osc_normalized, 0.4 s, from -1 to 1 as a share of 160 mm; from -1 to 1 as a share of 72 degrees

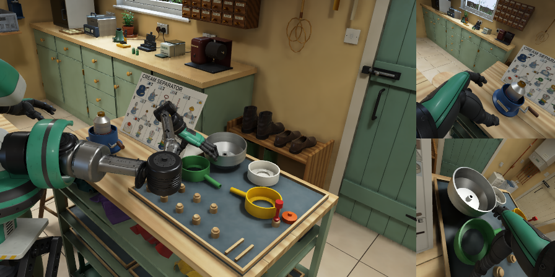R 339 -593 81, 0 -2 -100, -2 -100 2, 96, tips 15 -32 110, 18 132 106, 4 126 112, -12 125 110, -29 120 90. L 492 -11 172, 8 -81 -58, -100 -10 0, 86, tips 15 4 124, 24 -97 125, 6 -97 126, -10 -41 66, -22 -39 60. Base. Camera -787 -567 738, 89 -6 -45, -4 -100 5

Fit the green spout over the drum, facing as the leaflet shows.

[-0.014, 0.000, -0.180, -0.002, 0.001, -0.003, -1.00, 0.000, 0.106, 0.050, -0.004, -0.048, 0.021, -0.003, -0.035, 0.010, 0.000, 0.000, 0.000, 0.000, 0.000, 0.000, 0.002, 0.001, 0.003, 0.000, 0.000, 0.000, -0.80, 0.000, 0.000, 0.000, 0.000, 0.000, 0.000, 0.000, 0.000, 0.000, 0.000, 0.000, 0.000, 0.000, 0.000, 0.000, 0.001, -0.001, 0.000]
